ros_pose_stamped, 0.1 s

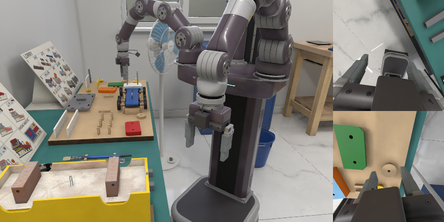R 16 -679 59, 0 0 -100, -49 -87 0, 56. L 523 184 125, 0 0 -100, 0 -100 0, 94. Base. Camera 1049 458 483, -72 -57 -40, -62 79 1
right_pose: {position: {x: 0.0164, y: -0.6791, z: 0.0587}, orientation: {x: 0.967, y: -0.255, z: 0.001, w: 0.000}}
right_gripper: {position: 0.0559}
left_pose: {position: {x: 0.5235, y: 0.1838, z: 0.1247}, orientation: {x: -1.000, y: 0.000, z: 0.001, w: 0.000}}
left_gripper: {position: 0.0940}
base: {forward: 0.0000, left: 0.0000, turn_left: 0.000}

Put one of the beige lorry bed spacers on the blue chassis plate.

right_pose: {position: {x: 0.0161, y: -0.6794, z: 0.0517}, orientation: {x: 0.967, y: -0.255, z: 0.001, w: 0.000}}
left_pose: {position: {x: 0.5234, y: 0.1836, z: 0.1248}, orientation: {x: -1.000, y: 0.000, z: 0.001, w: 0.000}}
base: {forward: 0.0000, left: -0.0001, turn_left: 0.001}
